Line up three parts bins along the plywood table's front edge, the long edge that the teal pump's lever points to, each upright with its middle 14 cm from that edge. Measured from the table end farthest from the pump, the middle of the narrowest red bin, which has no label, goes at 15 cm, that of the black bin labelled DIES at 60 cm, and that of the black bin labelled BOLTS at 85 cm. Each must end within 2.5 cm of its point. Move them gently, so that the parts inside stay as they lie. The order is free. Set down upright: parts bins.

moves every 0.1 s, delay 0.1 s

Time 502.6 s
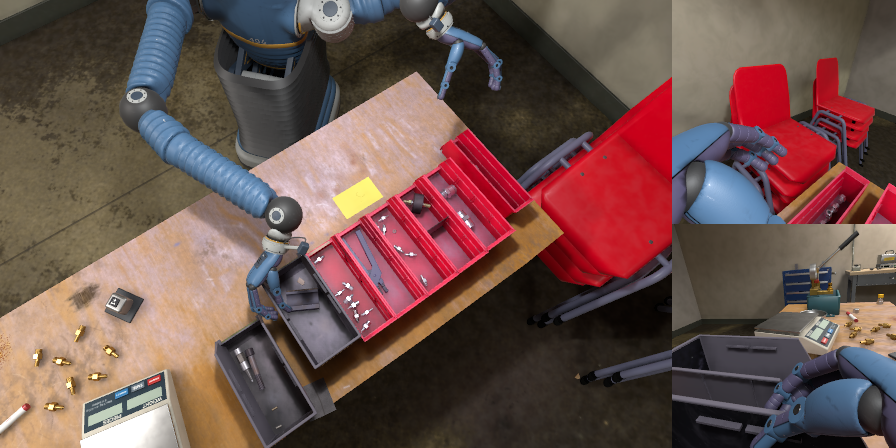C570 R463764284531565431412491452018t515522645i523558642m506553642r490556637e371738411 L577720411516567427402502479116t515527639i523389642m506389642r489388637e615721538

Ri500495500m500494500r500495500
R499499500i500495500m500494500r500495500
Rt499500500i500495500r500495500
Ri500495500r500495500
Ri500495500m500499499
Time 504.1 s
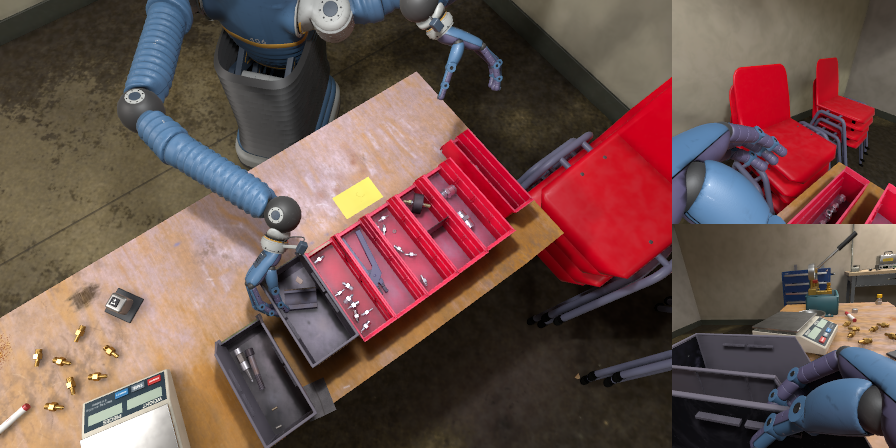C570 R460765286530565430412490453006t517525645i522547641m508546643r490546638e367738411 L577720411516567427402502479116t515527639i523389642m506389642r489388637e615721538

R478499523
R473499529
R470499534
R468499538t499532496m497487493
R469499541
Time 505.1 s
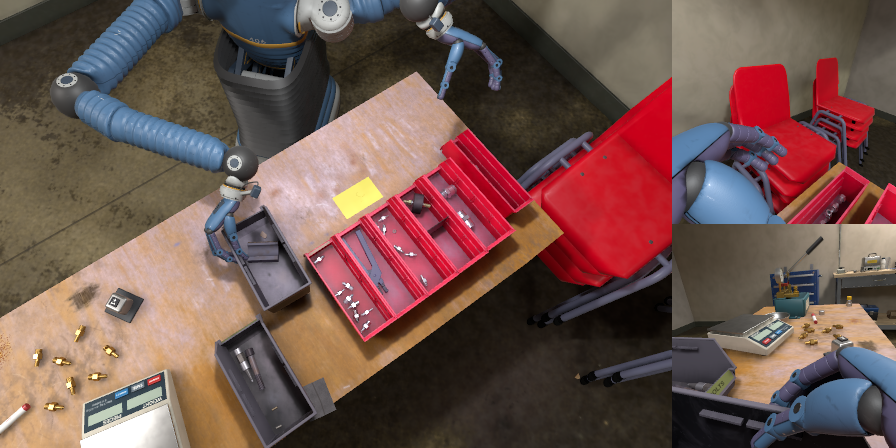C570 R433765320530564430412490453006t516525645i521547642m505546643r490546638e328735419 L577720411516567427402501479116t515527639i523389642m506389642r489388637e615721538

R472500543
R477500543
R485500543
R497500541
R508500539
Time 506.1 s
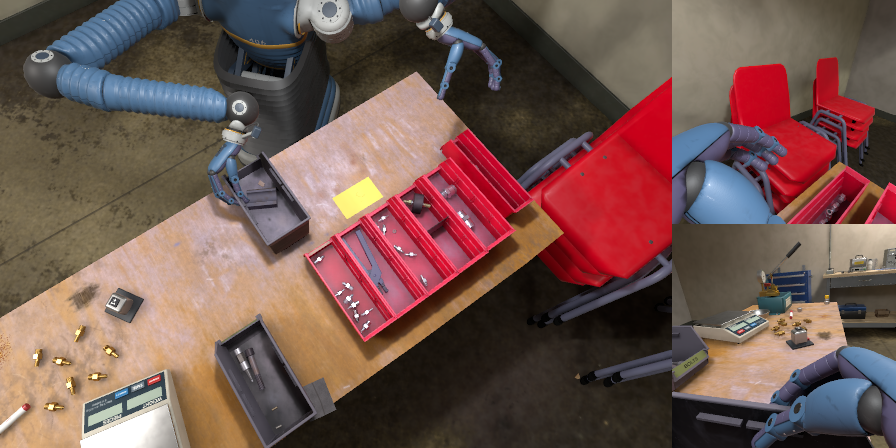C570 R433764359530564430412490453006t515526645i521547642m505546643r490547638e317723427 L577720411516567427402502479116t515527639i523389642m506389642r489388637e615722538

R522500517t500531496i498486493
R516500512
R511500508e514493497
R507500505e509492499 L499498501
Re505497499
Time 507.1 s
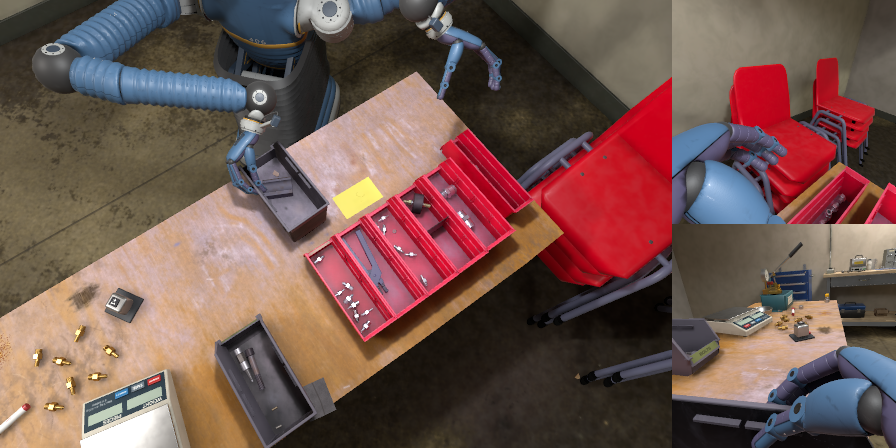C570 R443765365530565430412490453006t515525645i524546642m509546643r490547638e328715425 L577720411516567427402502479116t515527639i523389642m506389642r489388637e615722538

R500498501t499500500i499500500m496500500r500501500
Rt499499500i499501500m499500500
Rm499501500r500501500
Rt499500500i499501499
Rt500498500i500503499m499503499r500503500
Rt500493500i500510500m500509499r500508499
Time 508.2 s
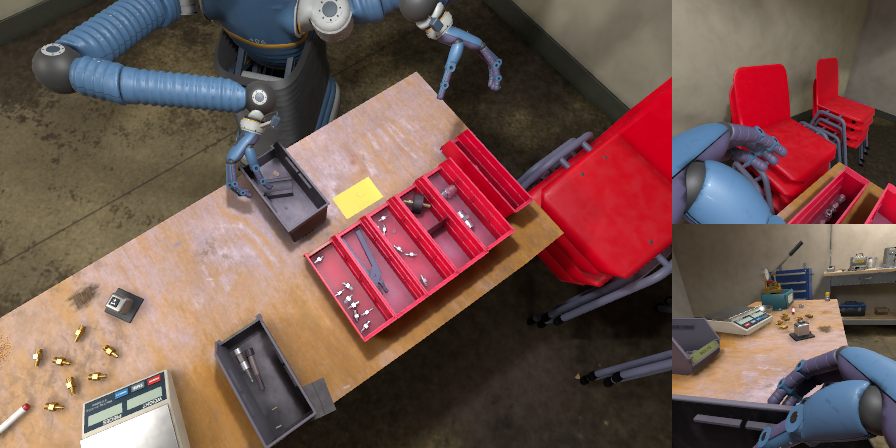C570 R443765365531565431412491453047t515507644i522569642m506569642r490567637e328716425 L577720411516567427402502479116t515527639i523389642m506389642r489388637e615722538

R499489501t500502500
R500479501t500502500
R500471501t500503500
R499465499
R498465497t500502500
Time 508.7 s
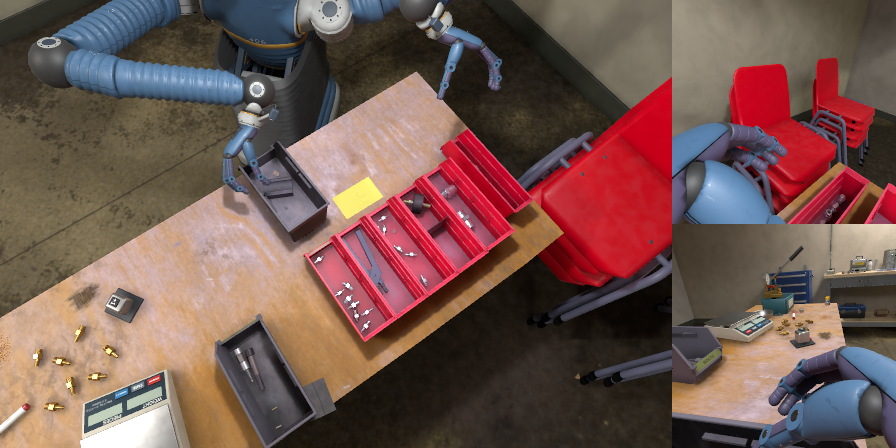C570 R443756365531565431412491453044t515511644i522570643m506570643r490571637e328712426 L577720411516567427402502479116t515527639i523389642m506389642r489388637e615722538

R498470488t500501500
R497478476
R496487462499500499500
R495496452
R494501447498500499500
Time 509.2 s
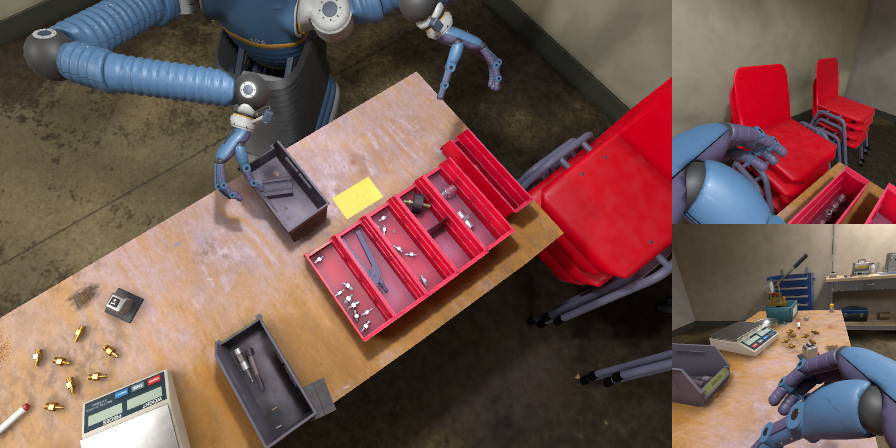C570 R442745349531565431412491453042t515513644i522570643m506570643r490571637e328709428 L577720411516567427402502479116t515527639i523389642m506389642r489388637e615722538

R494501445
R494501445498501499500
R494501445498501499500
R494501445498500499500
R494501444498500499500
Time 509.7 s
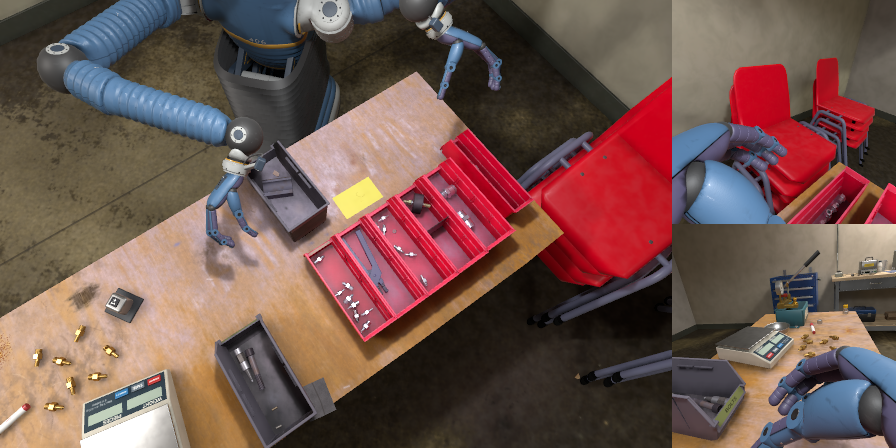C570 R440746323531563429412491453042t515513644i522570643m506570643r490571637e332714424 L577720411516567427402502479116t515527639i523389642m506389642r489388637e615722538

R494501445498500499500e522514488
R494501445497500499500e524514488
R494501445e527515488
R494501445498501499500
R495503445498501499500
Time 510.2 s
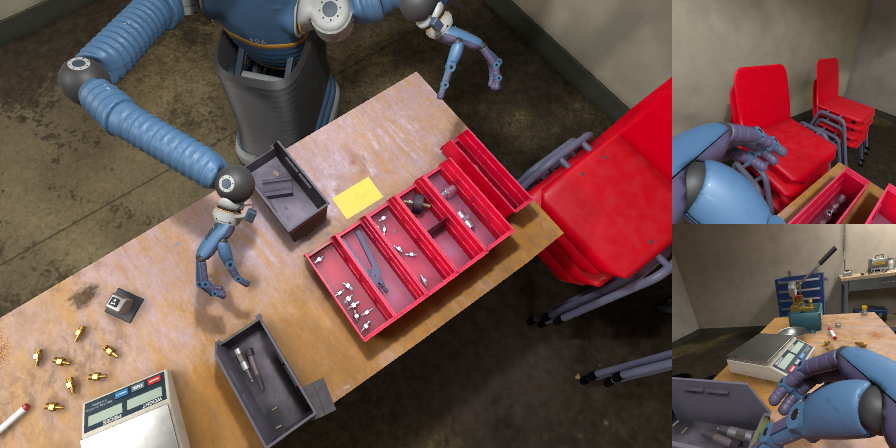C570 R437747293532561428412491453042t515513644i522570643m506570643r490571637e342720419 L577720411516567427402502479116t515527639i523389642m506389642r489388637e615722538

R495499445
R494500445497500499500
R495501445
R495501449498501499500
R496500456498501499500
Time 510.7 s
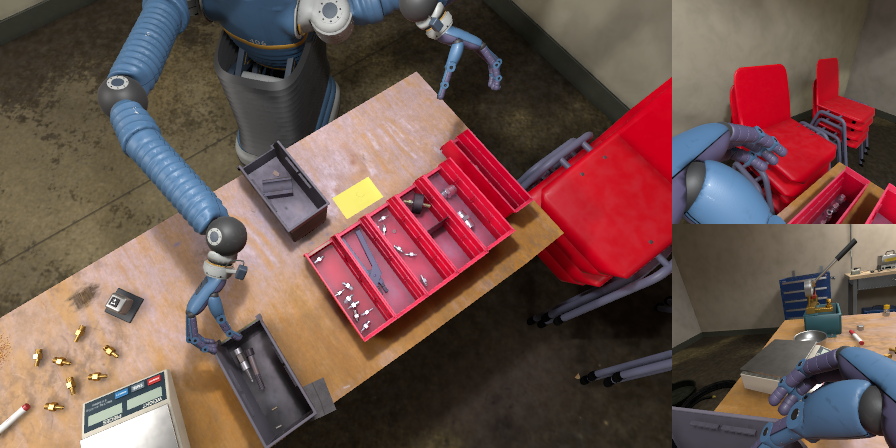C570 R434749260533559426412492454042t515513644i522570643m506570643r490571637e368731412 L577720411517567427402502479116t515527639i523389642m506389642r489388637e615722538

R496499468
R498500481
R498499492
hold
R498498501
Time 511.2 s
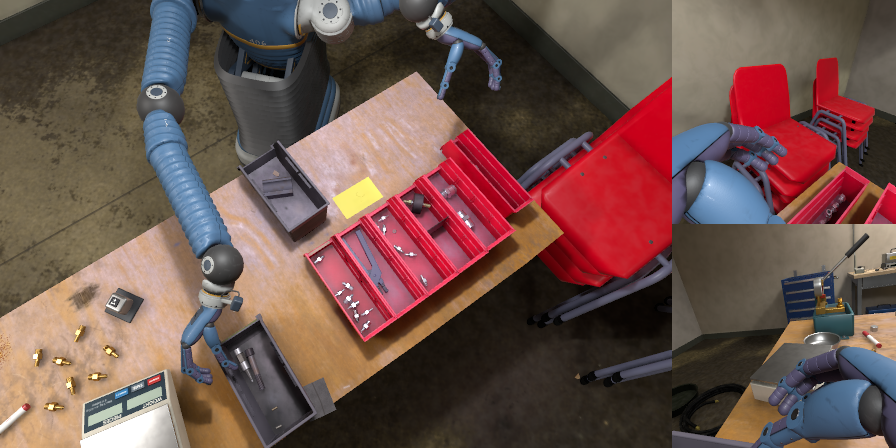C570 R433749250533558426411492454042t515513644i522570643m506570643r490571637e383736411 L577720411516567427402502479116t515527639i523389642m506389642r489388637e614722538

R500498502499500499500
hold
hold
R500503501t500503500i501497499m500497499r500498500
R501509499t500505500i501494499m500494499r500495500
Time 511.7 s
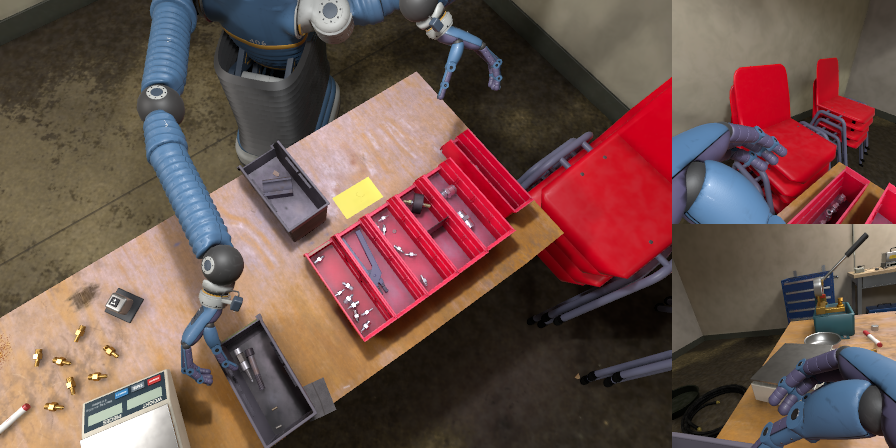C570 R434749250533557425411492454042t515513644i523570643m506570643r490571637e383736411 L577720411516567427402502479116t515527639i523389642m506389642r489388637e615722538

R503517497t500505500i500495500
R504522497t500505500i500496500m500495500r500495500
R504524497t500505500i500496500m500496500r500495500
R502523497t500505500i500495500m500496500r500495500
R503518498t500505500i500495500m500496500r500495500
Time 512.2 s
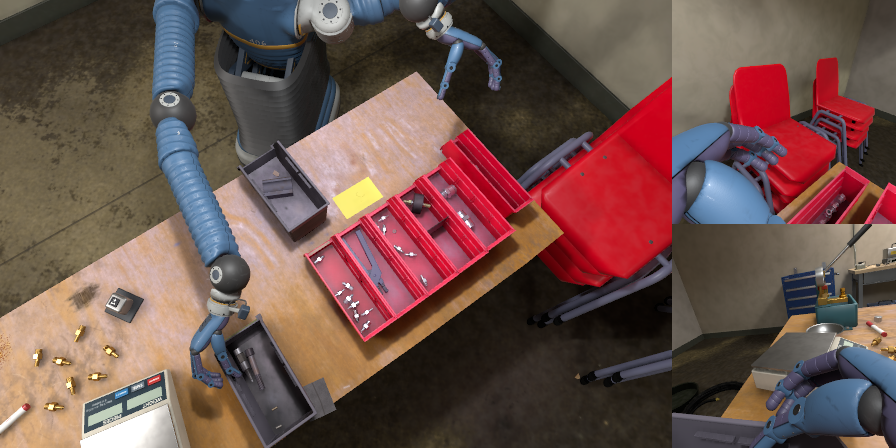C570 R436762247534557425411492454024t515522644i523561642m506561642r490562637e391744411 L577720411516567427402502479116t515527639i523389642m506389642r489388637e615722538

R501512500t500505499i500495500m500496500r500495500
Rt499500500i500495500m500496500r500495500e523510503
R497502503i500495500m500496500r500495500
Rt499497500i500495500m500496500r500495500
Ri500495500m500496500r500495500
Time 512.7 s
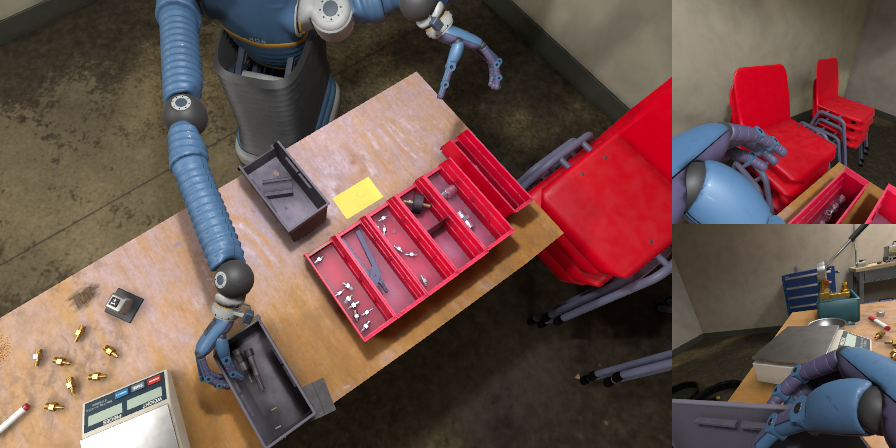C570 R436764246533557425411492454016t515523644i523554642m506555642r490555637e395746412 L577720411516567427402501479116t515527639i523389642m506389642r489388637e615721538

Ri500495500m500496500r500495500
Ri500495500m500496500r500495500
Ri499500500m500496500r500495500
Rm500496500r500500499
Rm500498500r500501499
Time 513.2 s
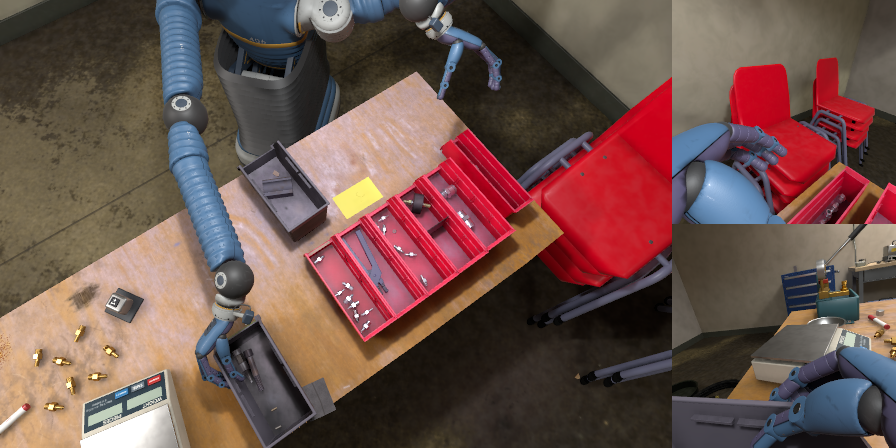C570 R436765246533557425411492455013t516522644i523550643m506549642r490549638e395746412 L577720411516567427402502479116t515527639i523389642m506389642r489388637e615721538

Rt499504500i500496499m500500499r500498499
Rt499509500i500493498m500499498r500499499
Rm500498498
Ri499494498m500497499r500498499
Rt500512500i498492497m500496499r500498499
R499497504500500500500t500515500i497490496m500495498
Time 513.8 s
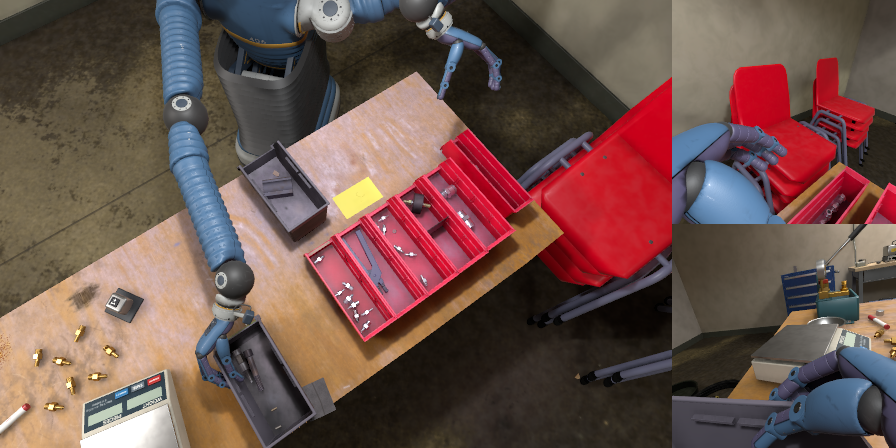C570 R436765246533557425411492455009t516525645i524549643m506549642r489550637e395746412 L577720411516567427402502479116t515527639i523389642m506389642r489388637e615721538

R499498504t500516500r500498499
R499499504t499510499i498492496
R498500505
R498502506t500510499i498491496
R497502507500500500500t500513500i498490496
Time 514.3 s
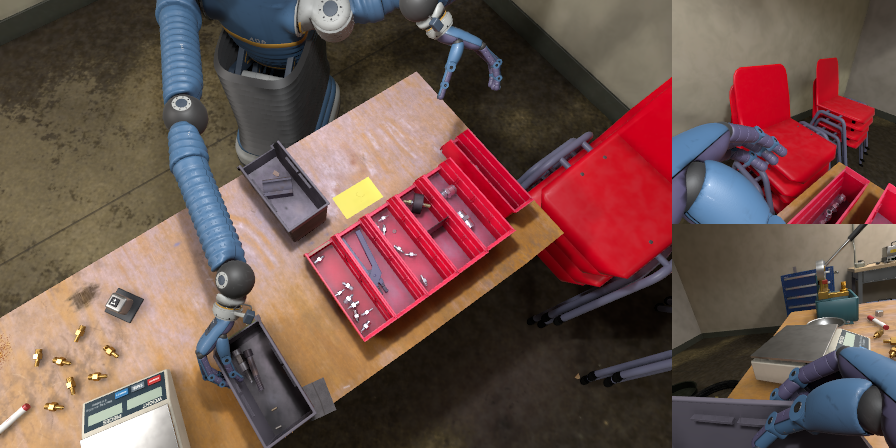C570 R436765246533557425411492455009t516525645i523549643m506549642r489550637e395746412 L577720411516567427402501479116t515527639i523389642m506389642r489388637e615721538

R496503507t499515500i498489496m499494498
R496504508i498489495
R496503509501501499500t499514499i497488495m499494497r501497499
R495503509
R495503510
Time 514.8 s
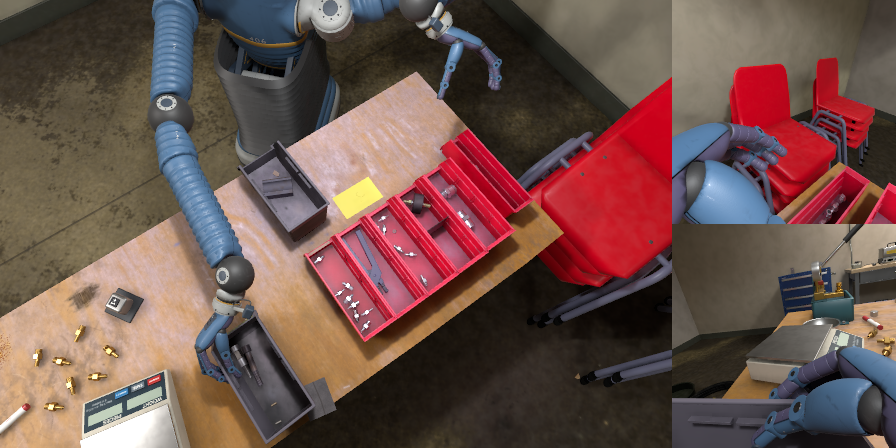C570 R435766249532557424411492456007t517527645i524549643m506549642r490550638e386745411 L577720411516567427402502479116t515527639i523389642m506389642r489388637e615721538

R495503511500501500500
R494503512
R494503512
R493503513501501499500
R493503514e484496500
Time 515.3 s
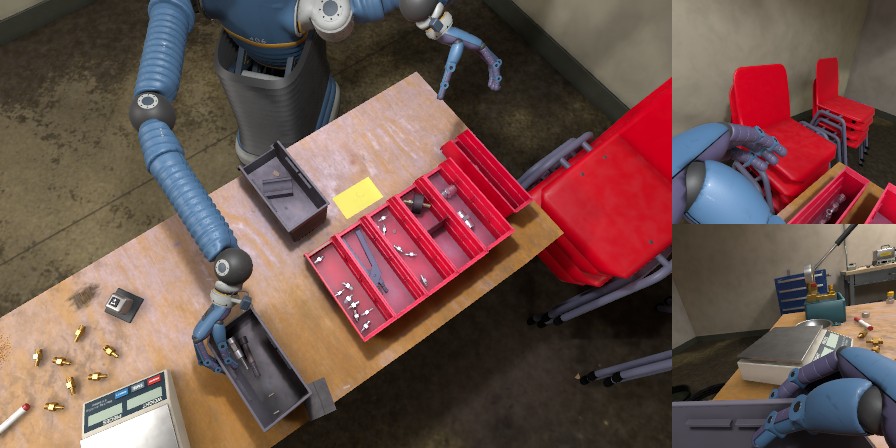C570 R432766254530557423410491458007t517527645i524548643m505549642r490551638e373742410 L577720411516567427402502479116t515527639i523389642m506389642r489388637e615721538

R492503515
R492503516501501500500
R492503517
R491503518
R490503519501501499500e479505501
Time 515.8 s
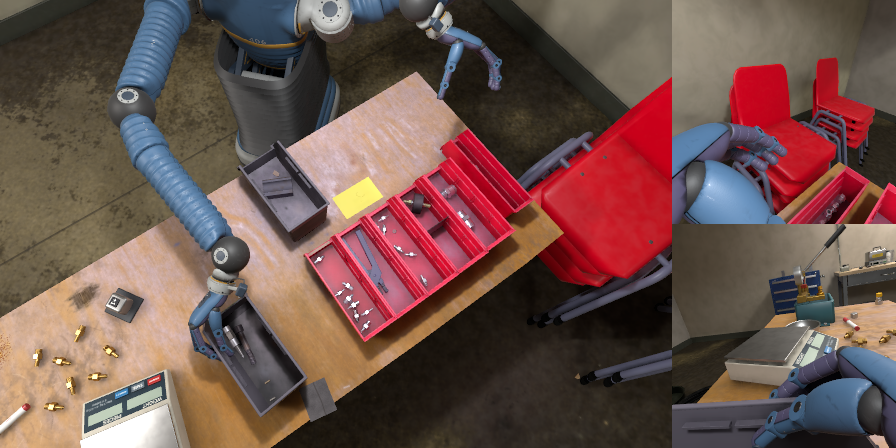C570 R429766262529557423409491459007t517527645i523548643m505549642r490551638e361738411 L577720411516567427402501479116t515527639i523389642m506389642r489388637e615722538

R490503519e480506501
R491503519e480505502
R490503519
R490503519
R490503519501501499500
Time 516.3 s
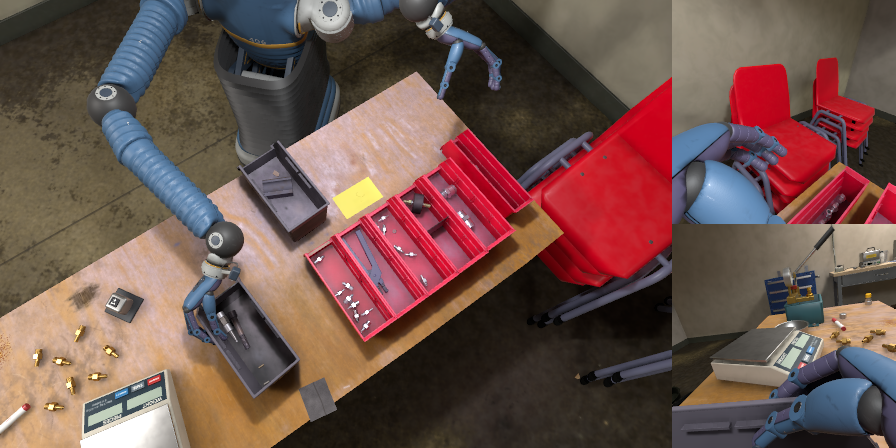C570 R424766271528557423409491460007t516527645i523548643m505549642r490551638e348737413 L577720411516567427402502479116t515527639i523389642m506389642r489388637e615722538

R490503519
R490503519
R490503519
R490503519501500500500
R489503519
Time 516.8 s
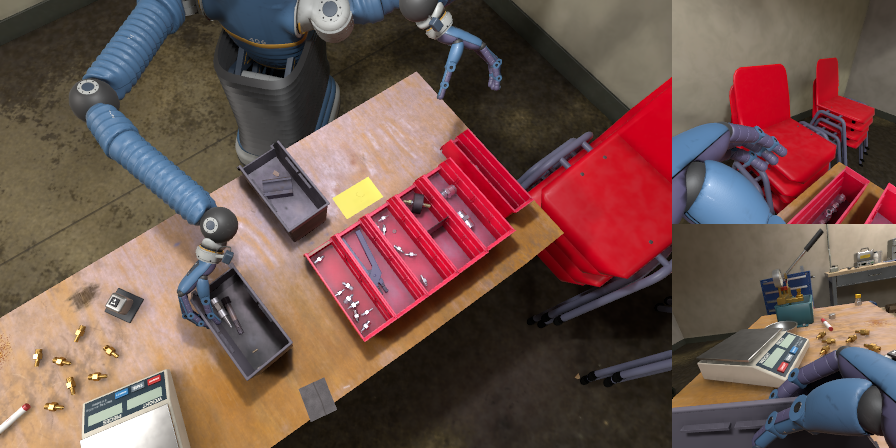C570 R420766280527557422408492461007t516527645i523547643m505549642r490551638e340735415 L577720411516567427402502479116t515527639i523389642m506389642r489388637e615722538

R489503518t499514499i497490495m500494497r500495497
R489503518
R490503519
R490503519
R490503519
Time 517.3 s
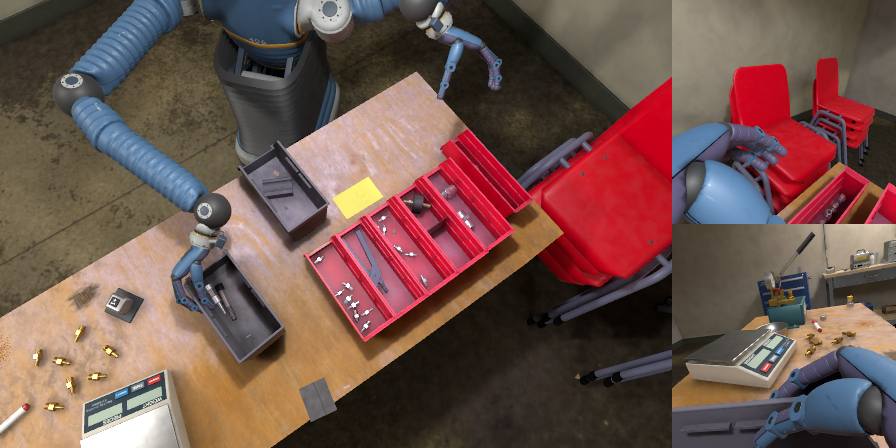C570 R415766289527557422408491461007t516527645i523548643m506549642r490551638e330734419 L577720411516567427402502479116t515527639i523389642m506389642r489388637e615722538

R490503519
R490503519
R489503519
R489503519
R489503519
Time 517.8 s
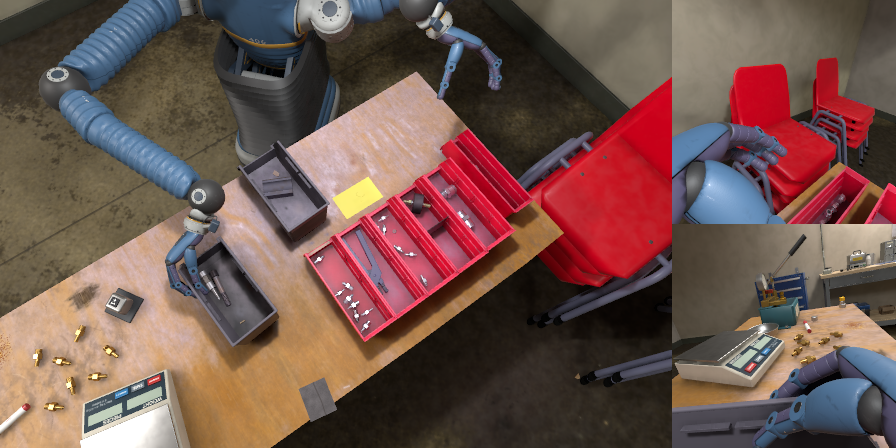C570 R410766299527557422408491461007t516527645i523547643m506549642r490551638e320732423 L577720411516567427402501479116t515527639i523389642m506389642r489388637e615722538

R490503519
R490503519
R490503518
R489503518
R490503519
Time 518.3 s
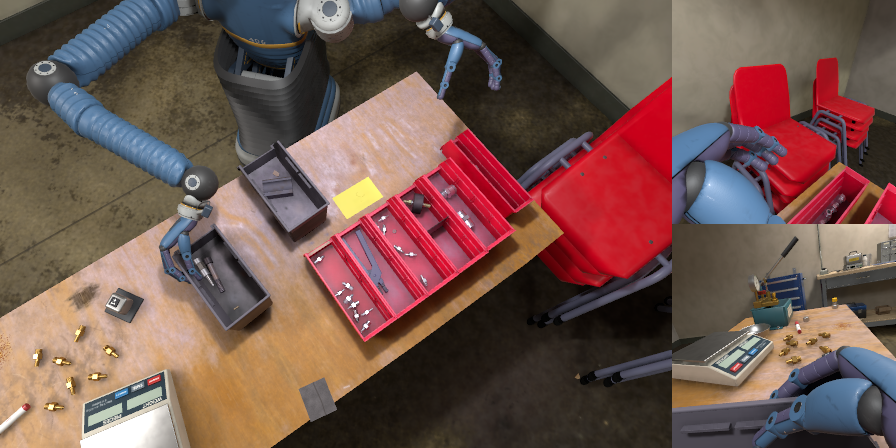C570 R405766308527557422408491461007t516527645i523547643m506549642r490551638e312732427 L577720411516567427402501479116t515527639i523389642m506389642r489388637e615722538

R490503519
R490503519
R489503519
R489503518
R490504517
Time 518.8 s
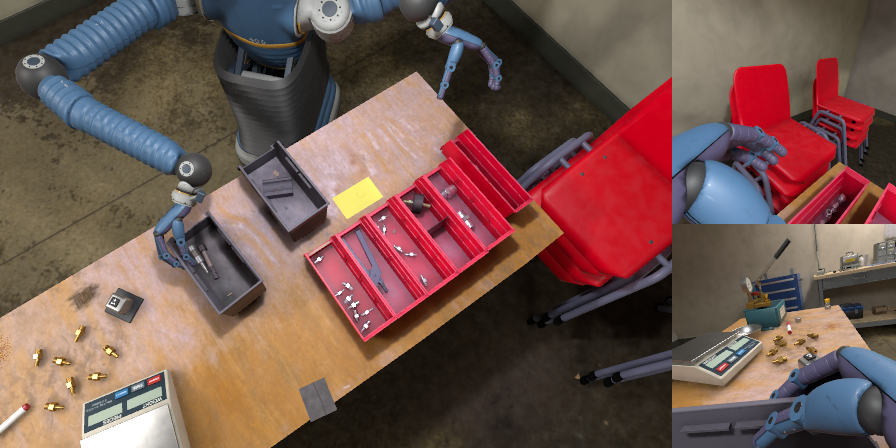C570 R401766316527557422408491461007t516527645i523547643m506549642r490551638e306731431 L577720411516567427402501479116t515527639i523389642m506389642r489388637e615722538

R491504516e489500507
R492503516
R492503515
R492503514
R492503513
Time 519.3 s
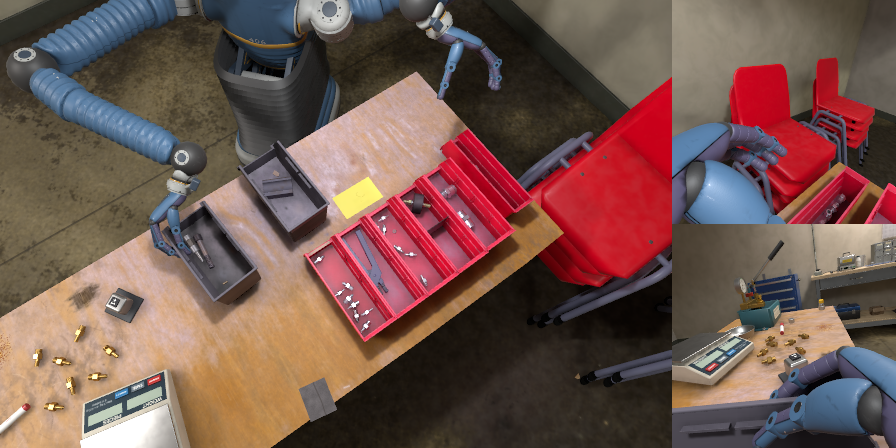C570 R397766324527557422408491461007t516527645i523547643m506549642r490552638e299730436 L577720411516567427402502479116t515527639i523389642m506389642r489388637e615722538

R493503513
R493504512
R494504511
R494503510
R495503509
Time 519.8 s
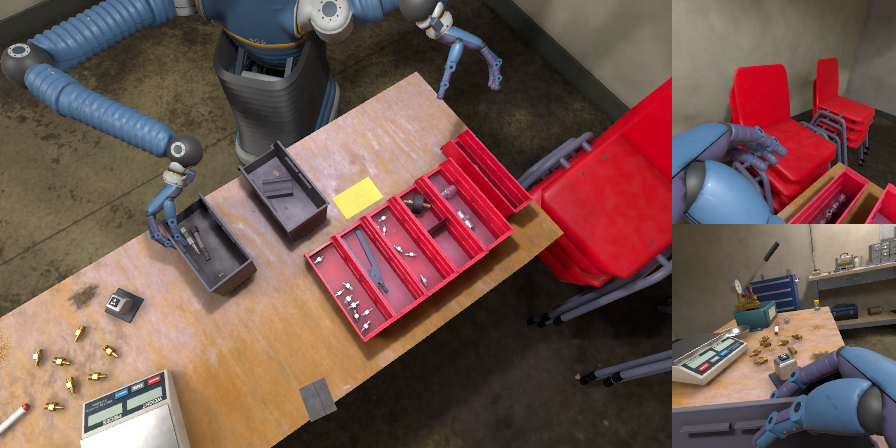C570 R394766329527557422408491461007t516527645i523547643m506549642r490552638e295730439 L577720411516567427402502479116t515527639i523389642m506389642r489388637e615722538

R495503508
R495503508
R495503508
R496503507
R497504505
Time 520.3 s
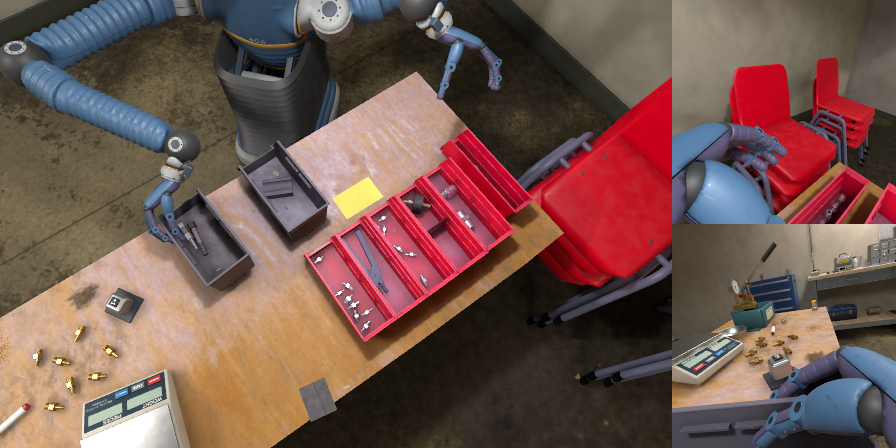C570 R392766332527557423408491461007t516527645i523547643m506549642r490552638e292730441 L577720411516567427402502479116t515527639i523389642m506389642r489388637e615722538

R498504504
R498503504
hold
Rt501514499r500495498
R498504502
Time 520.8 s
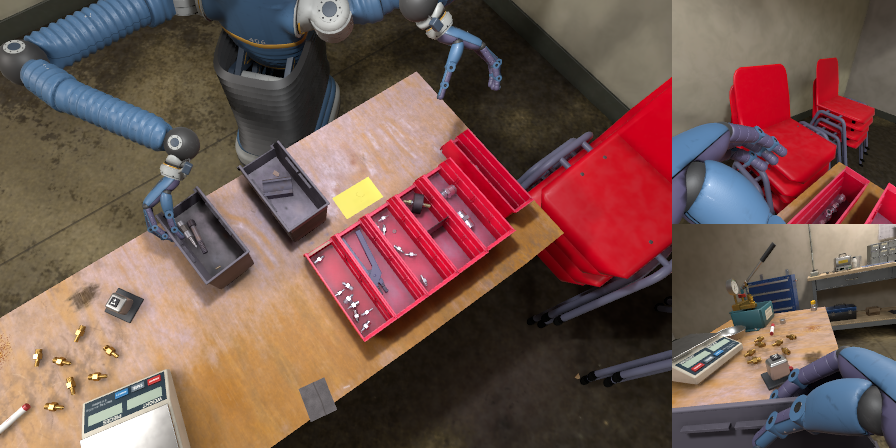C570 R392766333527557423408491461007t516527645i523547643m506549642r490552638e292730441 L577720411516567427402502479116t515527639i523389642m506389642r489388637e615722538

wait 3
R499503501t500512500i498491496m500495498
Rt500511500i498492496
R499502501t500510500
R499502500m500496498
R500501500i499493497r500496498
Rt500509499
hold
R499500501
hold
hold
Rt500505500i499497498m500498499r500498499
Rt500499500i500500501m500499500r500500501
R500500501i500501500m500501500r500501500
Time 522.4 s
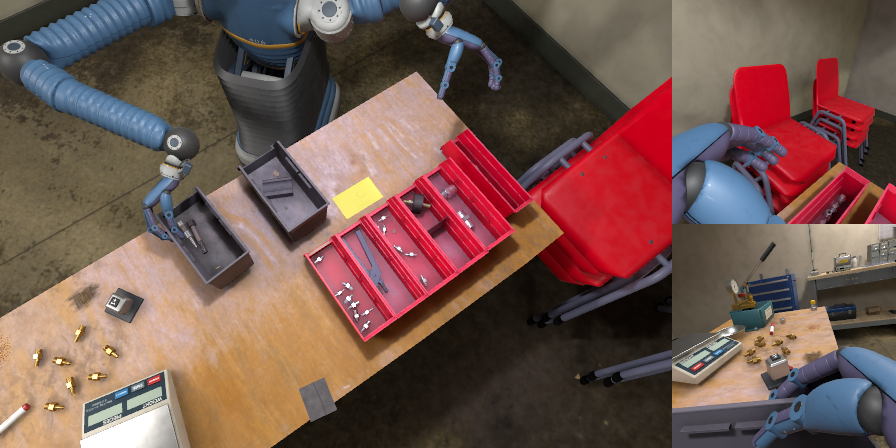C570 R392766333527557423408491461007t516526645i524547642m506549643r489552638e292730441 L577720411516567427402502479116t515527639i523389642m506389642r489388637e615722538

Rt500499500
Rt500499500i500501499m500501499r500501499
Rt500498500m500501499r500501499
R499499501t499494500i500505500m500505500r500505500
Rt499490500i499511500m500511500r500510500
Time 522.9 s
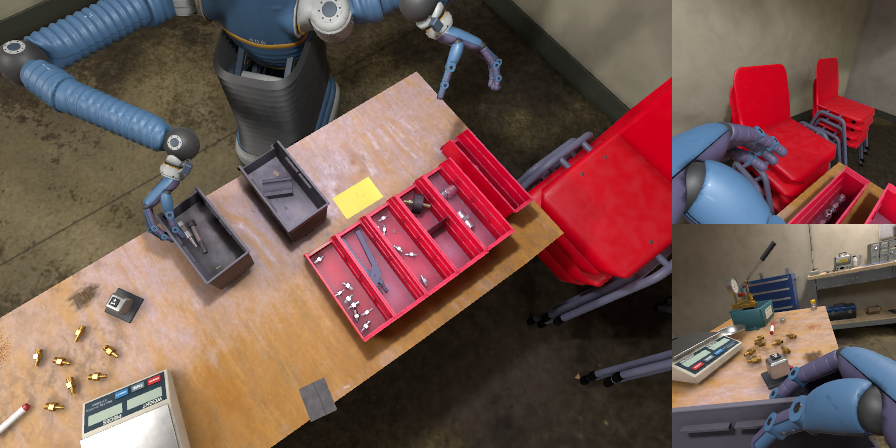C570 R392766333528558423408492461013t516523645i524550643m506552642r489554638e292730441 L577720411516567427402502479116t515527639i523389642m506389642r489388637e615722538

Rt499486499i499515500m500514500r500511500
Rt499488499i499515500m500513500r500511499
Rt500494500m500509500r500508500
R499496501t500499500m500504500r500505500 L500496502e500494500
R499490501499500500500t500502500e501500499 L500491502e497484505
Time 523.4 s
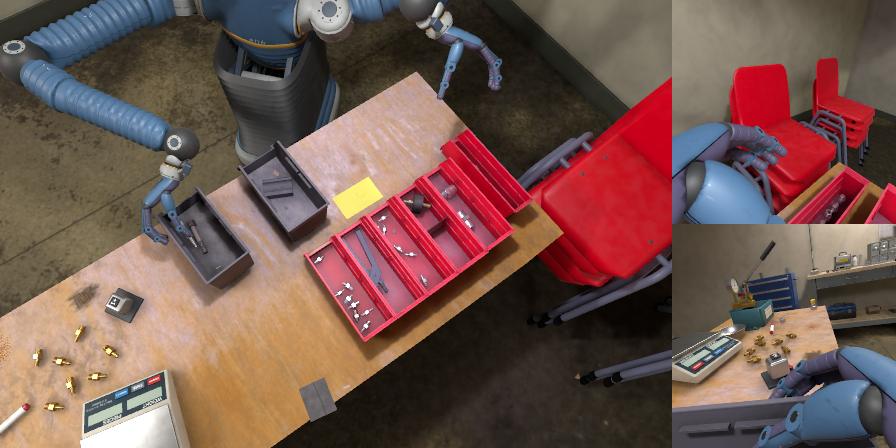C570 R392766333528558423408492461046t515508644i523569643m506569642r489570637e292730441 L577720411516567427402502479116t515527639i523389642m506389642r489388637e615721539

R500482502t500503500e501498500 L500485503499500500500e496474508
R499480502t500503500e502495501 L499481504e497469507
R499474502t500503500e503487502 L499476503e498464506
R500473502e503485502 L499474502e499463503
R500474501e504485502 L499474501e500466501
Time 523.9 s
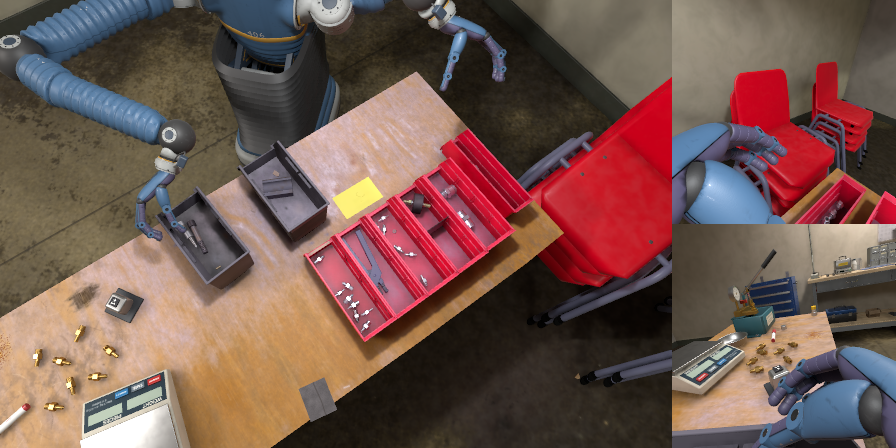C570 R392756333527557422408491461043t515512644i523570643m506570642r489571638e292725442 L577712412516566427402501479116t515527639i523389642m506389642r489388637e613709543

R500476500e504484502 L499476501499500500500e501470500
R499477501499500500500e504483503 L499476501e501471499
R499479501e503483503 L500477501e502472498
R499479501e504482503 L500478502e502472498
R499478501e504481503 L499478501e502472498
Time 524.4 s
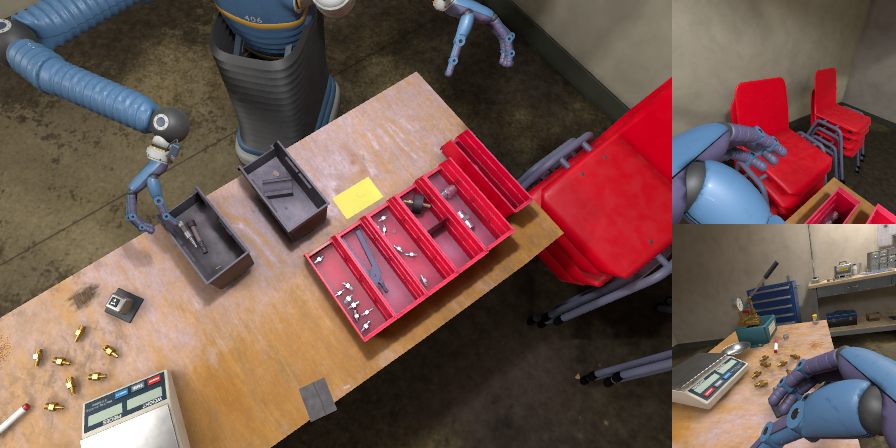C570 R392744333527556422408491461041t515513644i523570643m506570642r489571638e293716445 L577700412516565426402501479116t515527639i523389642m506389642r489388637e613692545

R499479502e504482502 L499478501e502473497
R499479501e504483502 L499477501e502473496
R500477501e505481502 L499476501e502472497
R500478501e505481502 L499477501e502472497
R499479501e504482502 L499478501e502473496
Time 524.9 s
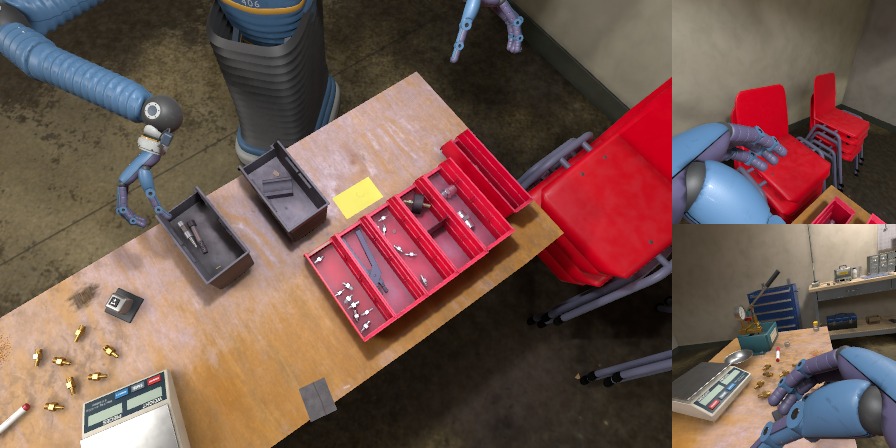C570 R392731333527556422408491461041t515513644i523570643m506570642r489571638e295703447 L577687412517566426402501479116t515527639i523389642m506389642r489388637e613674545

R499479501e504482502 L499478500e502473496
R499477501e504481502 L499476500e501472496
R499478501e504482502 L499477501e501473497
R499478501e504482502 L498477501501500500500e501473497
R499480501501500500500e504484501 L498479501e501475497
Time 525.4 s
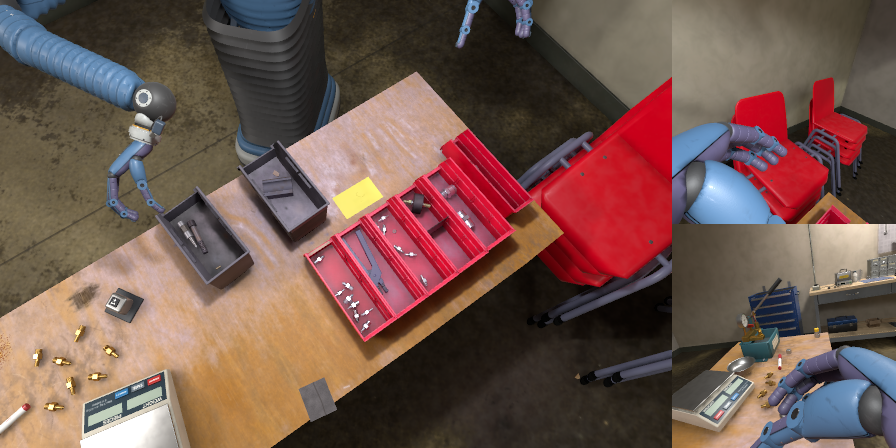C570 R392721333527556422408491461041t515513644i523570643m506570642r489571638e296694449 L577677412516566426402501479116t515527639i523389642m506389642r489388637e614663545

R499482501e504486501 L499480501e501477497
R499482501e504486501 L499480501e501476498
R499479501e504485501 L499478501e500473498
R499480501e504486501 L499479501e500472499
R499485501e504488500 L499484501e500473498
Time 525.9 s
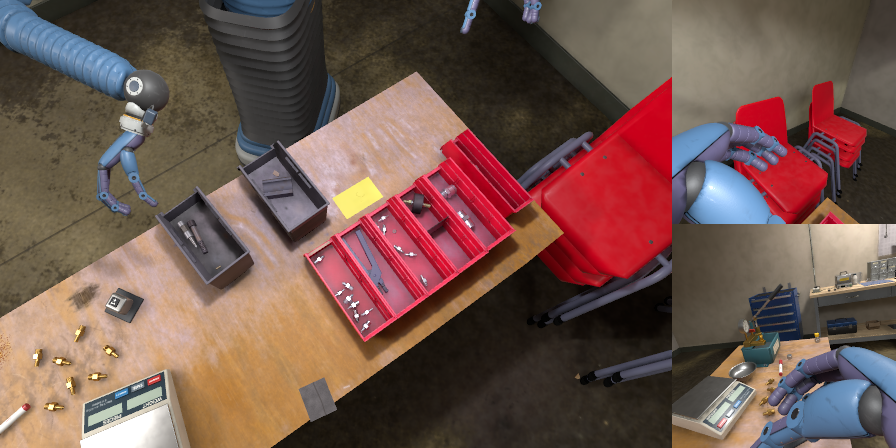C570 R392711333527557423408491461041t515513644i523570643m506570642r489571638e297684451 L577666411517566427402501479116t515527639i523389642m506389642r489388637e614646545

R499491500e503495499 L498489500e499479498
Re502502499 Le498487499
R499501501
R499497501500500499500
hold
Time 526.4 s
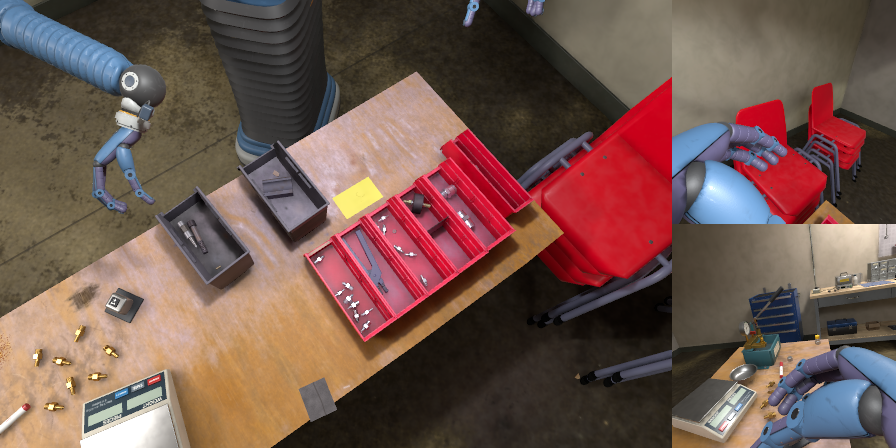C570 R392709333527557423408492461041t515513644i523570643m506570642r489571638e297683451 L577663411516566427402501479116t515527639i523389642m506389642r489388637e613640545

R499495502500500500500
hold
L500498501501501499500t500498501i500502500m500502500r500502500
L500501500501502498500t500495502i500506500m500506500r500506500
L501506499500505496500t500492502i500509500m500509500r500509500
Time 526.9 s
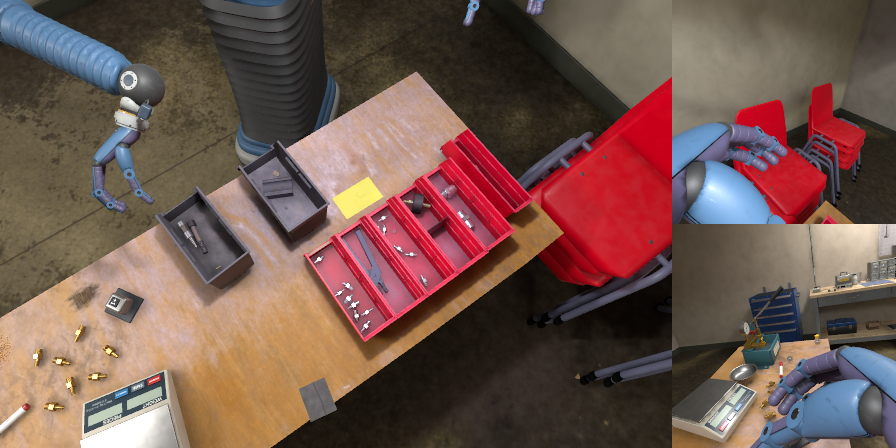C570 R392708333528558423408492461041t515513644i523570643m506570642r489571638e297683451 L577663411516567427402502480116t515527639i523390642m506389642r489389637e613640545

L503512498501509492500t500495502i500505500m500505500r500505500
L505518497502513488500t500496501i500505500m500505500r500505500
L506524496502517485500t500496501i500502500m500501500
L507529494502519483500t500501500i500501500r500501500
L508531494502520482500t500499499i500501500m500501500r500501500
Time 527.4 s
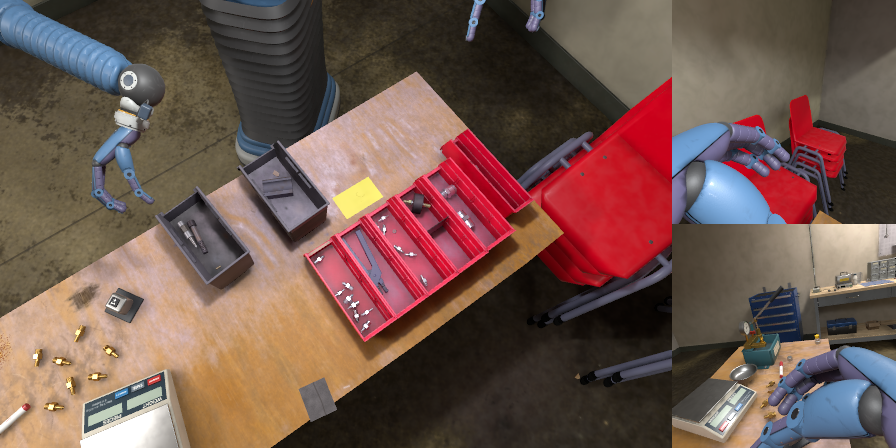C570 R392708333528558423408492461041t515513644i523570643m506570642r489571638e297683451 L579672408514566426402519499104t515518642i523399642m506399642r490399637e612641552

L508531493502521482500t500494501i500505500m500503500
L507531493502521482500t500501500i500501500m500501500
L507531493502521482500t500501499
L508531493503520482500
L508528494503519483500e507523508
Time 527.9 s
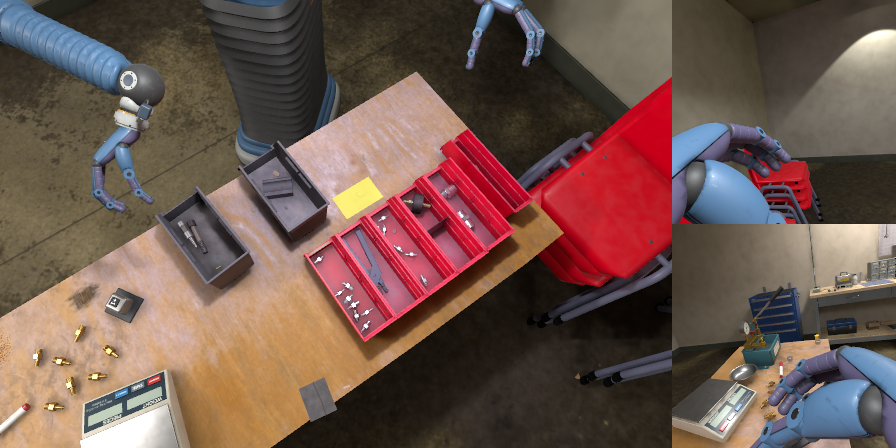C570 R392708333528558423408492461041t515513644i523570643m506570642r489571638e297683451 L583689404507566425419548535102t515518642i523401642m506400642r490399637e611644562

L506520497502514488500e515546508
L504513498501509493500e519562506
L503508498500507494500e517561504
L501508498500507494500e512555501
R499498501 L500508498501506494500e509547500
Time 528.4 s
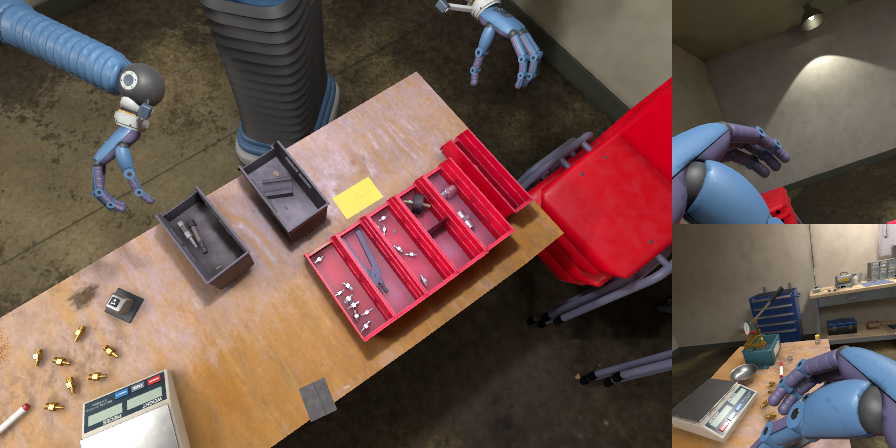C570 R392708333528558423408492461041t515513644i523570643m506570642r489571638e297683451 L586700401504567426441561553102t515517641i523400642m506400642r490399637e617666566

L501510498501507494500e506543501
L503513497501510491500e504545503
L505519496502513488500e502544502
L506523495502516487500e500536502
L507527493502518485500e500522501
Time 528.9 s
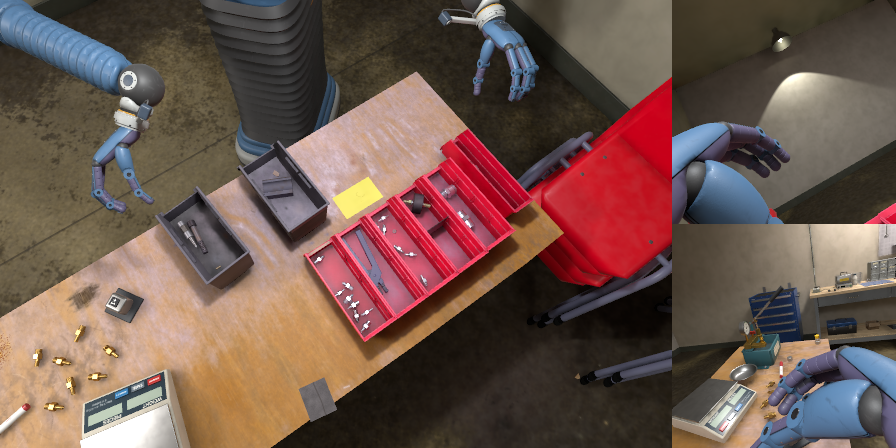C570 R392708333528558423408492461041t515513644i523570643m506570642r489571638e297683451 L588710398502569428465568564102t515517641i523400642m506400642r490399637e620693569

L507530493503520483500e501509499
L507530493503521482500e502498495
L508530493503521482500e503489489
L508531492503520482500
L508529491502520482500
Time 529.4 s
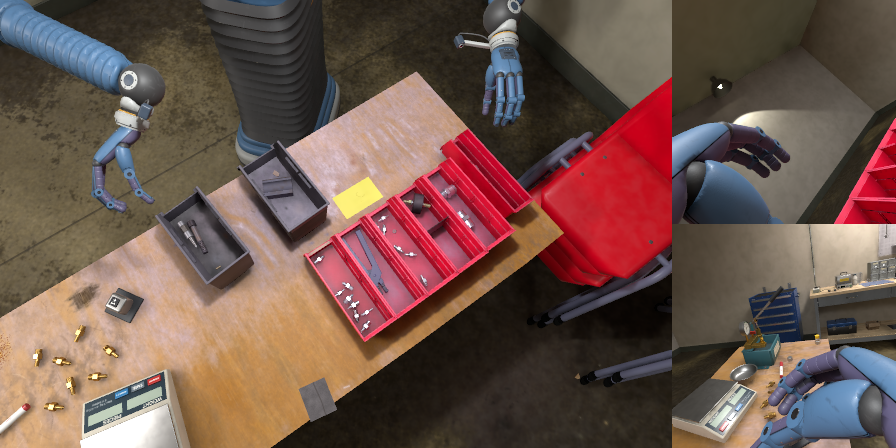C570 R392709333528558423408492461041t515513644i523570643m506570642r489571638e297683451 L591725395498572431508569572102t515517641i523400642m506400642r490399637e620693567

L508530492502521482500
L507531492503521482500e505459463
L507530492503520482500
L506529492503519483500
L506527493503518484500
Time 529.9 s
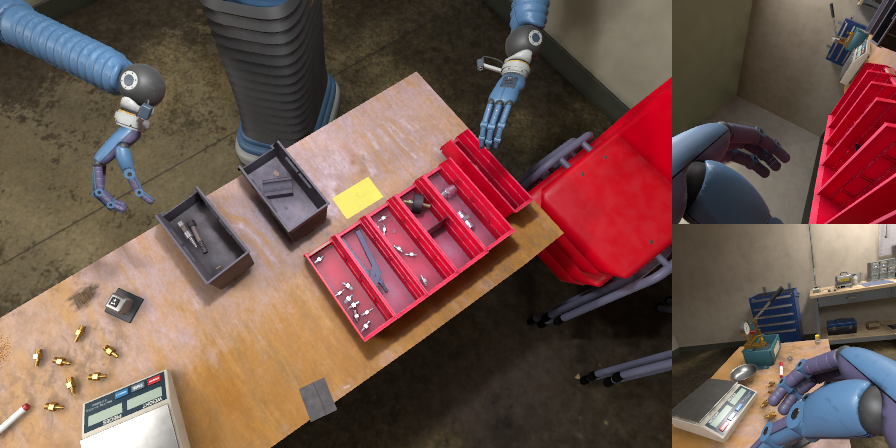C570 R392708333528558423408492461041t515513644i523570643m506570642r489571638e297683451 L596742390498576435555555563102t515517641i523400642m506400642r490399637e622674552

L505524494502516486500
L504521495502515487500
L505519495502514487500
L503515496502511490500
L502510498501507494500e498488474
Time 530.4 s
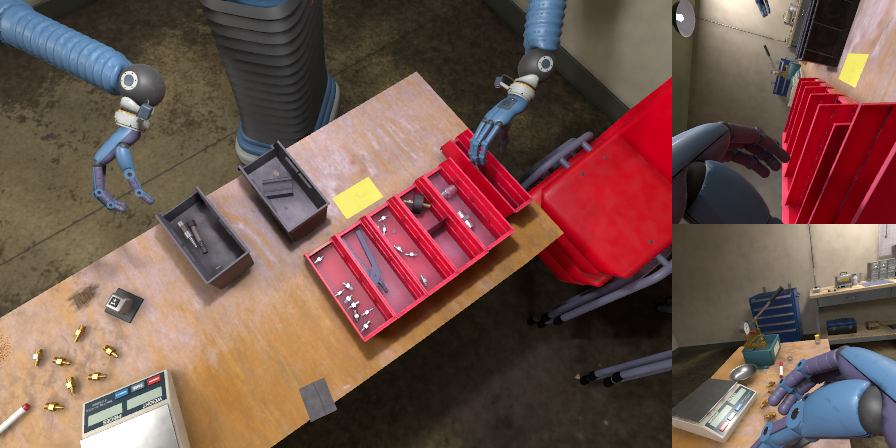C570 R392708333528558423408492461041t515513644i523570643m506570642r489571638e297683451 L599757386500579439585533542102t515517641i523400642m506400642r490399637e622659530

L501503500500503497500
L500499501500501499500
hold
hold
hold
